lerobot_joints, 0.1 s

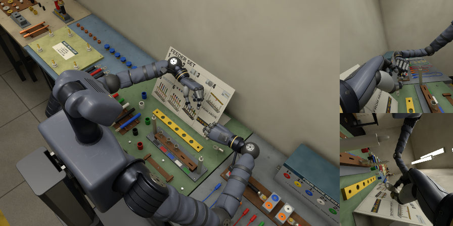R joints 31 33 -28 82 120 -78 -120, 521 -102 955, 33 75 -58, -58 64 51, 5, tips 15 32 124, 16 58 125, 7 45 63, -10 43 56, -22 42 51. L joints 54 23 -48 72 121 -73 -42, 527 -3 1032, -43 -57 -70, -25 82 -51, 18, tips 15 -24 125, 15 -70 125, 7 -44 74, -10 -40 66, -22 -39 60. Torso joints 728. Base. Camera -94 -491 2027, 42 43 -80, 72 -70 0
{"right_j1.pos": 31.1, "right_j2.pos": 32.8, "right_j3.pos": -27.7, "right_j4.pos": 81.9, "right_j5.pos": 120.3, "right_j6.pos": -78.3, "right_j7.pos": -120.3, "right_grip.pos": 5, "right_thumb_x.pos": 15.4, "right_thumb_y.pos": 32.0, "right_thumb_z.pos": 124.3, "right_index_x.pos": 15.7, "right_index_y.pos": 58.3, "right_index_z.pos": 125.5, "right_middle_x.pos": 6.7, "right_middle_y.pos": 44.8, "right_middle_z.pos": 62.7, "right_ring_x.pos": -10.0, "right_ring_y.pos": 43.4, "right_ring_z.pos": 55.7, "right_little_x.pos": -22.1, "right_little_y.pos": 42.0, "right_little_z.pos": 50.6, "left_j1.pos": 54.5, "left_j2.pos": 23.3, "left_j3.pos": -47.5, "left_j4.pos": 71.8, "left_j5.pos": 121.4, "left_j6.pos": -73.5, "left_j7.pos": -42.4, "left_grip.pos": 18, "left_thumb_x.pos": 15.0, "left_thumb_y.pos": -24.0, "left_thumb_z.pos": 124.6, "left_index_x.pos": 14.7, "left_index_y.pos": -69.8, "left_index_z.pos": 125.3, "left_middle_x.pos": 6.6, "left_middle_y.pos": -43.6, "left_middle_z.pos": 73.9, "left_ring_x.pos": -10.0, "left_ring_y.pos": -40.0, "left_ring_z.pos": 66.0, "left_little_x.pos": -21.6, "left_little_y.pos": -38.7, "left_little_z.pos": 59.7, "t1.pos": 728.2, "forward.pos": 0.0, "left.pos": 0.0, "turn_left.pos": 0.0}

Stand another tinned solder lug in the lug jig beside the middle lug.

{"right_j1.pos": 29.3, "right_j2.pos": 30.6, "right_j3.pos": -27.1, "right_j4.pos": 83.3, "right_j5.pos": 128.2, "right_j6.pos": -85.8, "right_j7.pos": -126.1, "right_grip.pos": 0, "right_thumb_x.pos": 16.4, "right_thumb_y.pos": 42.9, "right_thumb_z.pos": 121.3, "right_index_x.pos": 17.7, "right_index_y.pos": 48.4, "right_index_z.pos": 121.7, "right_middle_x.pos": 6.6, "right_middle_y.pos": 44.8, "right_middle_z.pos": 62.5, "right_ring_x.pos": -10.1, "right_ring_y.pos": 43.6, "right_ring_z.pos": 55.6, "right_little_x.pos": -21.7, "right_little_y.pos": 42.0, "right_little_z.pos": 50.5, "left_j1.pos": 54.3, "left_j2.pos": 16.8, "left_j3.pos": -45.9, "left_j4.pos": 62.4, "left_j5.pos": 127.1, "left_j6.pos": -81.7, "left_j7.pos": -51.1, "left_grip.pos": 18, "left_thumb_x.pos": 15.1, "left_thumb_y.pos": -23.9, "left_thumb_z.pos": 124.7, "left_index_x.pos": 14.6, "left_index_y.pos": -69.3, "left_index_z.pos": 125.2, "left_middle_x.pos": 6.1, "left_middle_y.pos": -43.4, "left_middle_z.pos": 73.8, "left_ring_x.pos": -10.0, "left_ring_y.pos": -40.0, "left_ring_z.pos": 65.8, "left_little_x.pos": -21.3, "left_little_y.pos": -38.6, "left_little_z.pos": 59.8, "t1.pos": 729.8, "forward.pos": 0.0, "left.pos": 0.0, "turn_left.pos": 0.0}
